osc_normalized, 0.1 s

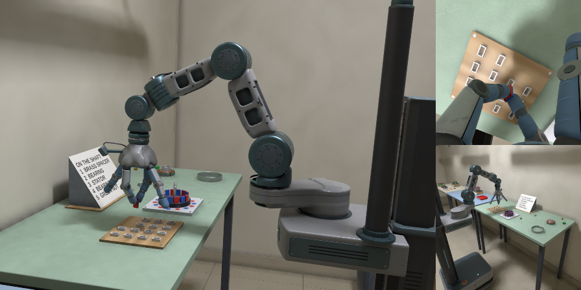R 587 92 97, 2 4 -100, -29 -96 -5, 2, tips 0 -10 157, 112 0 148, 0 11 157, -105 0 153. Base. Camera 106 1176 456, 22 -96 -16, -97 -23 5

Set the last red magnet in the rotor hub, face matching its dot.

[-0.032, -0.101, 0.000, 0.014, -0.001, -0.105, 1.00, 0.000, 0.000, 0.000, 0.000, 0.000, 0.000, 0.000, 0.000, 0.000, 0.000, 0.000, 0.000, 0.000, 0.000, 0.000]
